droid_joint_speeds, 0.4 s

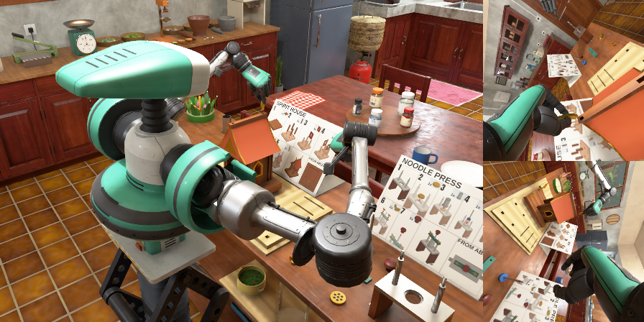R joints 136 87 -121 124 -77 49 123, 456 -254 411, 61 -10 -78, 17 99 0, 20, tips 15 22 124, 15 71 126, 7 43 74, -10 40 66, -22 39 60. L joints 69 34 -24 61 80 -94 -80, 614 275 388, 36 -4 -93, -6 100 -7, 0, tips 16 -37 124, 16 -53 126, 6 -45 62, -10 -43 56, -22 -42 51. Torso joints 370. Base. Camera -404 -794 986, 56 66 -51, 76 -65 0

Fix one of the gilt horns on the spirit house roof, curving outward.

[0.00, 0.00, 0.00, 0.00, 0.00, 0.00, 0.00, 0.79, 0.000, 0.000, 0.000, 0.000, 0.000, 0.000, 0.000, 0.000, 0.000, 0.000, 0.000, 0.000, 0.000, 0.000, 0.000, 0.07, -0.05, -0.05, -0.16, 0.00, -0.07, -0.18, 1.00, 0.000, 0.000, 0.000, 0.000, 0.000, 0.000, 0.000, 0.000, 0.000, 0.000, 0.000, 0.000, 0.000, 0.000, 0.000, 0.000, 0.000, 0.000, 0.000]
